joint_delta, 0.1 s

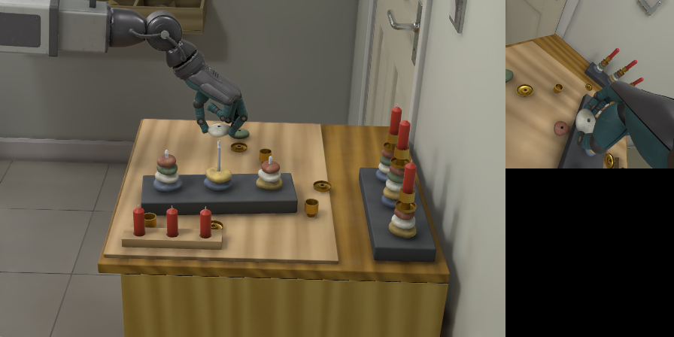R joints -3 84 69 -10 -49 17, 705 24 935, -1 0 -100, 99 -17 -1, 39, tips 15 17 122, 24 72 123, 6 70 123, -8 29 64, -17 31 56. Torso joints 692. Base. Camera 572 -1483 1667, 12 87 -48, 99 -12 3

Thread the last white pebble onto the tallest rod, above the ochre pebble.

R541530494532474442485t502518496i499491498m500492497r500500499l500500501 B500500500
